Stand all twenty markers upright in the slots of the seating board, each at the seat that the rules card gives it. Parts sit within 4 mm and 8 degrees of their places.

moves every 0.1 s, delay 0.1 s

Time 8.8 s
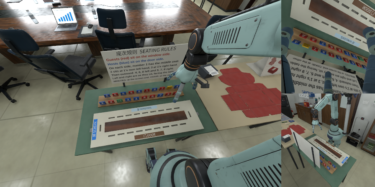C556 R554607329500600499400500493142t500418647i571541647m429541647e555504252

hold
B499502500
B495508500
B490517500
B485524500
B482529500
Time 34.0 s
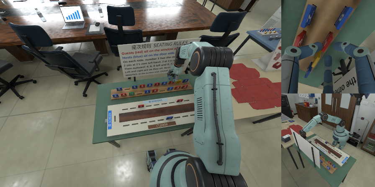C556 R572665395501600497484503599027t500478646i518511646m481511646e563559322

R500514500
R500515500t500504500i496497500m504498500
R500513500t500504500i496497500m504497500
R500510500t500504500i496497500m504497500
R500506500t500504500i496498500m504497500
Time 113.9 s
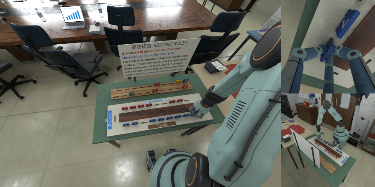C556 R600673320500600499484501599003t500488646i505506644m494506644e581529296

R500501501t500499500i499500500m501500500
Rt500498500i502501500m498501500
Rt500497500i503502500m497502500
Rt500493500i509504501m493503501
Rt500491500i510504501m491503502
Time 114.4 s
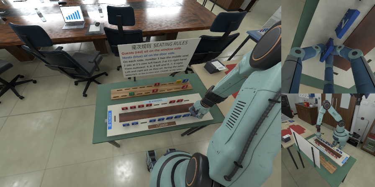C556 R600673320500600499484501599009t500484646i508508645m492508644e581529296

Rt500495500i509503501m492503502
R500494501m494502501
R500481501i503500501
R499473508
R499477523
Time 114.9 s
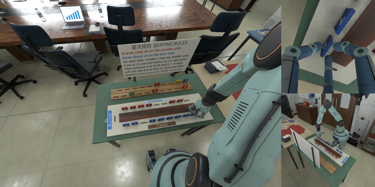C556 R600668321500600499484501599027t500478646i518511646m482511646e579527294

R499486539
R499495550
R499500555
R499502556
R498502557
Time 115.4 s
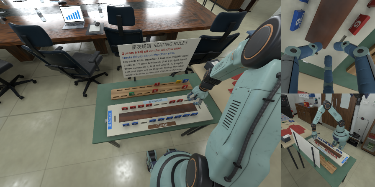C556 R600663345500600498484502599028t500478646i519511647m482511646e576529298

R498502556
R499502555
R499502554
R499502549
R499502538
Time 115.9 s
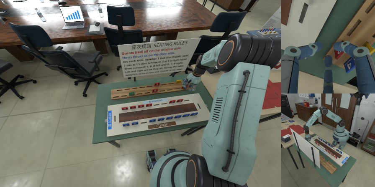C556 R599664375500600498484502599028t500478646i519511647m482511646e576544311

R499501524
R500500511
hold
hold
hold
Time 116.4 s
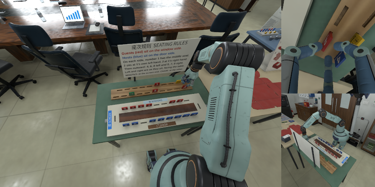C556 R599665384500600498484502599028t500478646i519511647m482511646e576552316

R500506500
R500512500t500504500i496498500m503498500
R500515501
R500515501t500504500i496497500
R500513500t500504500i495497500m503498500
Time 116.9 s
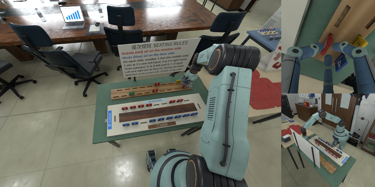C556 R599670384500600499484501599021t500481646i516509647m484510646e577555317

R500510500t500504501m503498501
R500506500t500504501i495497500m503498501
Rt500505500i496497500m504497500
Rt500500499i499500500m505497500
Rt500506497i494496496m506496497
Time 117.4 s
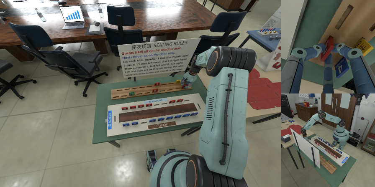C556 R599673384500600499484501599012t500485648i511507647m487508647e577557319

Rt500515493i483490489m515491490
Rt500522488i476485482m521487483
R500498500t500522487i479485483m519486484
R500487500t500522487i482485485m518487486
R499474499t500521488m517487487
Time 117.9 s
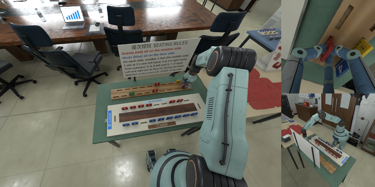C556 R599673384500600499484502599003t500487646i505506644m494506644e577557319

R493468495i483484485
R485469488m516486487
R474478479
R465489472i484483486
R460497469
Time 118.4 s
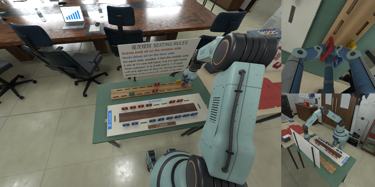C556 R591658377501600499484501599003t500487646i505506644m493506644e572544312

R459500468
R458500467
R458500467i485482486m515486488
R458500467
R459501467
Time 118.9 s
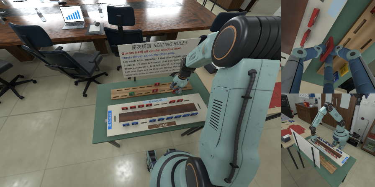C556 R568658359501600499484501599003t500487646i505505644m493505644e561531303

R461504469i486482486m514486488
R464508471
R474514480i487482487m513486489
R486517489
R495512496
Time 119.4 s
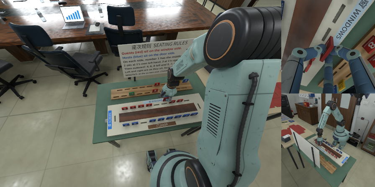C556 R550662345501600499484501599003t500487647i505505644m493505644e552526298

Rt500522487m512486490
R500500500500500501500
Ri488481487
hold
R501501500i489481488m511486491
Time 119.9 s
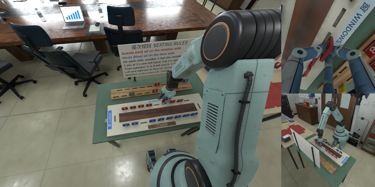C556 R550665344500600499484501599003t500487647i505505644m493505644e552528300

R501505499499500499500
R501509497
R501512498t500520489i482488485m518489486
R501514499i482488486m517489486
R500515500t500519489
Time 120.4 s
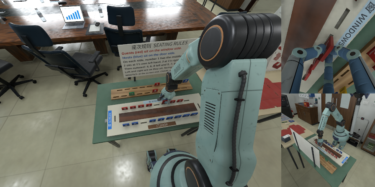C556 R550668344501600498484502599003t500487647i505505645m494505645e552530302

R500514500m516488487
R500509500m517488487
hold
Rt500519489i482486485m518488486
hold
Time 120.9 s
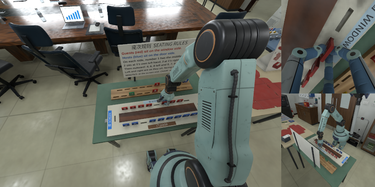C556 R550673344501600498484502599003t500487646i505506644m494506644e551533305

Rt500515492i486489489m514490490
R500501501t500505498i495496497m505497497
Rt500499500i501501500m499501500
Rt500497500i503502500m497502500
Rt500496500i504502500m496502500
Rt500491499i510504501m492503501
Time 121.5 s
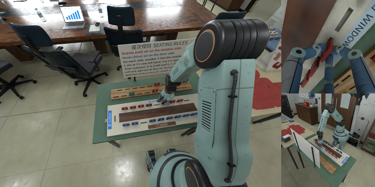C556 R550674344501600498484502599009t500484647i507507645m492507644e552533305

Rt500493500i510504502m491503502
R500499500t500497500i508503502
R500492500i505501501m496502501
R500480501
R498474508m498501500
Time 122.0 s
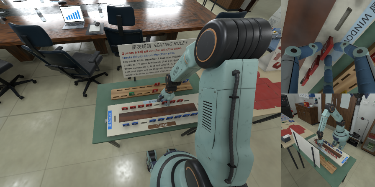C556 R550671344501600498484502599026t500478647i518511647m482511646e552532304

R495478521m499500500
R492486536
R489495546
R488501550
R488502552
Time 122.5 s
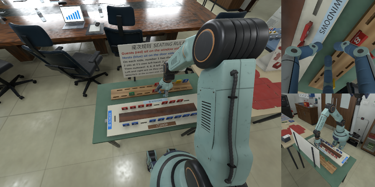C556 R546663361501600497484503599028t500478647i519511647m481511646e550533304

R488502552
R488503550
R490503544501500501500
R492502534
R495500521
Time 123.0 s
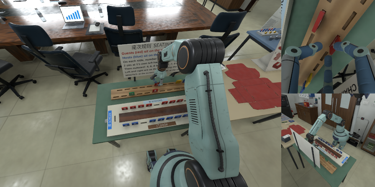C556 R540664386501600497484503599028t500478647i519511647m481511646e548549317

R498500509
hold
hold
hold
R500506500
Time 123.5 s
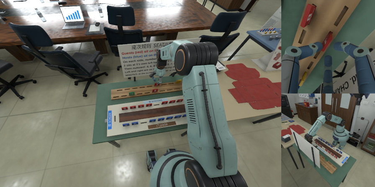C556 R540665390500600498484502599028t500478647i519511647m481511646e547554319

R500512500t500505500i496497500m504498500
R500515500
R500515500t500505500i495497500m504498500
R500513500t500505500i495497500m504498500
R500510500t500505500i495498500m504498500
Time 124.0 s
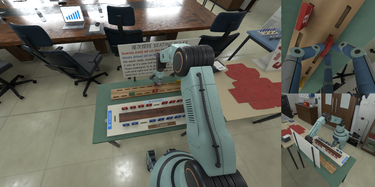C556 R540671390500600498484502599018t500484647i515508647m485509646e547557321

R500505500t500505500i495497500m504497500
R500502500t500500499i500500499m504497500
Rt500502499i499498499m502498500
Rt500511495i488492493m510493494
Rt500519490i478487486m519488486
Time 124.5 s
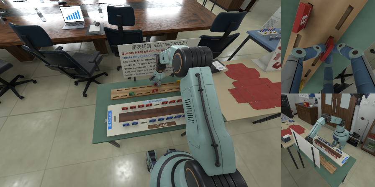C556 R540673390500600498484502599011t500485647i511507647m489507647e547559322

Rt500525485i473483479m525484479
R500498500t500523486i480484483m520486484
R500487500t500521487i482485485m518486485
R500475499t500521488i483485486m517486486
R499469493i484484486
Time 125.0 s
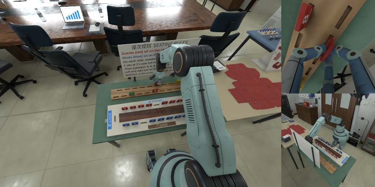C556 R540671390500600498484502599003t500488646i505506644m494506644e547557321

R498469484m516486486
R497478470
R496489458
R495496452i485483486m515485487
R495499449
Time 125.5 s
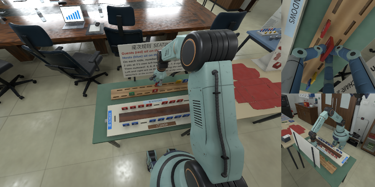C556 R538658375500600499484502599003t500488646i505506644m494506644e547541311

R495500449
R495501450i486483487
R495504452
R495509456i487483488m514485488
R497514470
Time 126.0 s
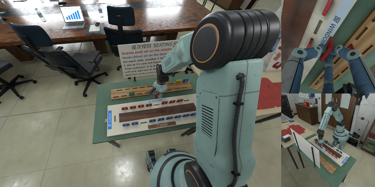C556 R535659349501600499484501599003t500487646i505506645m494506644e545527299

R498517485
R499512495
R500504498499500500500i488482488m513485488
hold
Ri489482488m512485489
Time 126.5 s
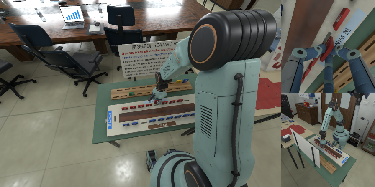C556 R535665342501600498484502599003t500487646i505505645m493505644e544528299

R500501501
R500504499
R501508496
R500512497t500522487i490482489m511485490
R500514499
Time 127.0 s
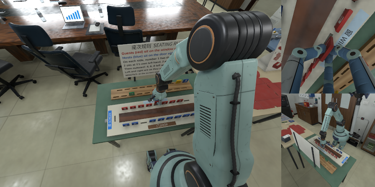C556 R535666341501600497484503599003t500487647i505505645m493505644e544528299

R500515500
R500514500
R500509500i491482490m510485490
hold
hold
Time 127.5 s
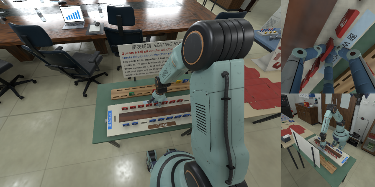C556 R535673341501600497484503599003t500487647i505505645m493505644e543533304

Rt500517490i491489492m508489493
R500501501t500506497i498495498m503496498
Rt500499500i501500500m499500500
Rt500497500i503501500m497502500
Rt500496500i504502500m496502500
Rt500492500i512505501m490505501
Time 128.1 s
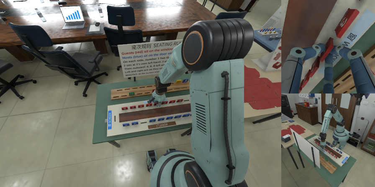C556 R535673341500600497484503599007t500485647i507506645m492506645e543533304

Ri512505502m490504502
R500493500t500497500i508503502
R500481500m497501501
R500475506i501500500
R499478518
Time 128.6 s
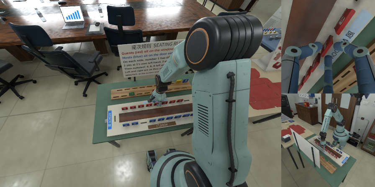C556 R535668342500600498484502599027t500478647i519511647m482511646e544530302

R499486531
R499495542
R499501547
R499503548
R499503541
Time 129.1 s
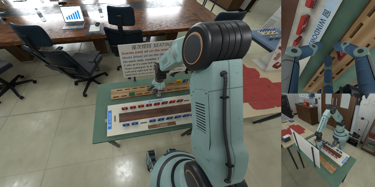C556 R534664361500600497484503599027t500478647i519511646m481511646e544534305

R499503531
R499502520
hold
hold
hold
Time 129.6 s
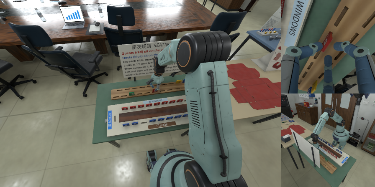C556 R534665373500600497484503599027t500478647i519511646m481511646e544542312

R500500500
R501503500
R501509500
R500513500t500506500i496498500m504498500
R500515501
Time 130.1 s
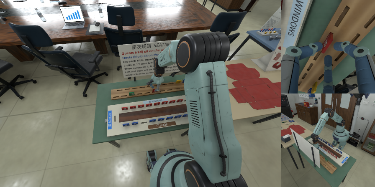C556 R534667373500600497484503599027t500478647i519511646m482511646e544543313

R500514500t500506500i496498500m504497500
R500512500t500506500i496497500m504497500
R500508500t500506500i496497500m504497500
Rt500503500i496497500m504497500
Rt500500499i495497500m499500500
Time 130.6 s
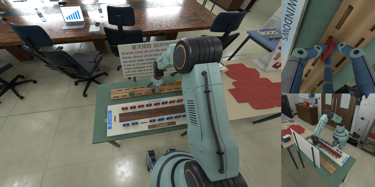C556 R534673373500600497484503599013t500487648i513508647m487508647e544547315

R500501500t500507497i494496497m506496497
Rt500516492i485491490m516490490
Rt500523487i479486483m524485483
Rt500522487m520485484
R500492501t500521488i486486488m515486488
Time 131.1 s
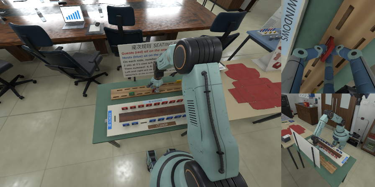C556 R534673373501600497484503599003t500488647i506506644m494506644e544547315

R500479501t500520489m514486488
R505469499i487486489
R514467495
R527474490m513485488
R540485486i484488487m517488487
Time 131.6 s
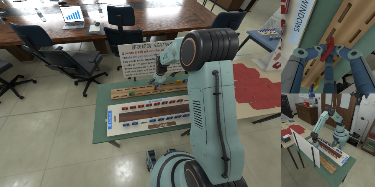C556 R538661372500600498484502599003t500488647i506506644m494506644e546540310

R548494484
R551498483m516488487
R551500482t500519489m516487487
R551500482
R551500481
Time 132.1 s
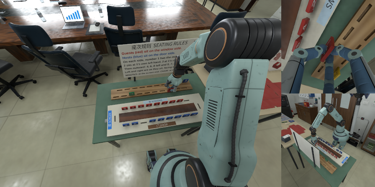C556 R564658363500600498484502599003t500489647i506507644m494507644e558532305

R551500482
R550502482
R549506483
R540511486
R524518492
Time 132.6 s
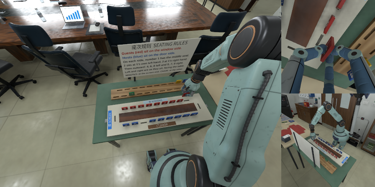C556 R591660353499600498484502599003t500489647i506507644m494507644e571531301

R510516497
R503508499
hold
hold
hold
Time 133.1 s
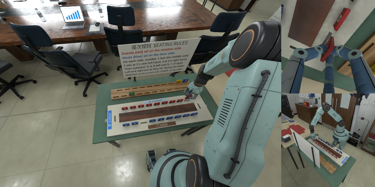C556 R596665351500600498484502599003t500489647i506507644m494507644e575534303

R500504498499500499500
R500509496498500498500
R500512497
R500514499
R500514500
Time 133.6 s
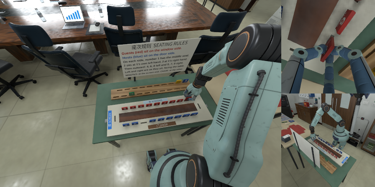C556 R596668350502600496484504599003t500489647i506507644m494507644e575535305

R500514500
R500509500
hold
hold
R500500501t500515492i488490491m512490491
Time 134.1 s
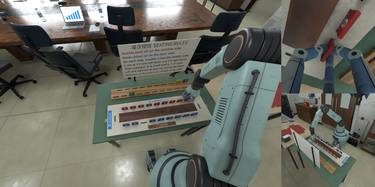C556 R596673350502600496484504599003t500489647i506507644m494507644e576539307

Rt500505498i496497498m504496498
Rt500499500i501500500m499500500
Rt500497500i503501500m497502500
Rt500496500i504502500m496502500
Rt500491499i508503501m491503501
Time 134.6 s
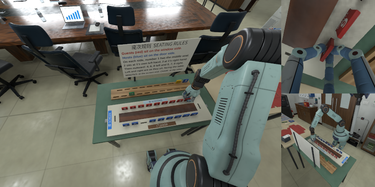C556 R596673351502600496484504599009t500485647i508508644m492508644e576539307

Ri509503502m491503502
R500493500t500495500i508502502m492502502
R500480501t500499500
R498474509
R496478522
